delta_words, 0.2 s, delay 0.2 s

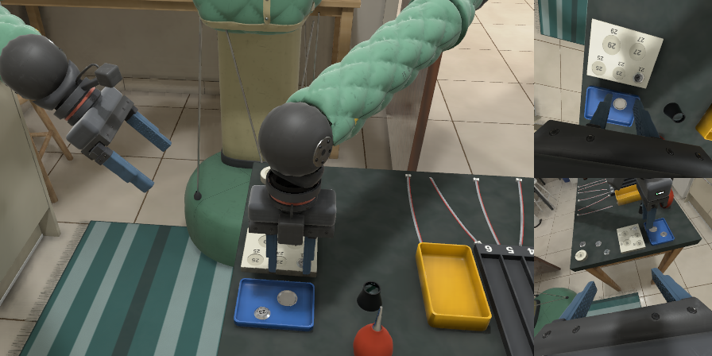R -171 462 647, 70 71 -7, -9 0 -100, 96. L 35 548 521, 0 100 -1, 100 0 -8, 37. Camera 600, 0 61 80, 100 0 0

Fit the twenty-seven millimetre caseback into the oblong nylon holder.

R left 1 up 1 away 1 L right 7 up 12 away 97 tipaway 0
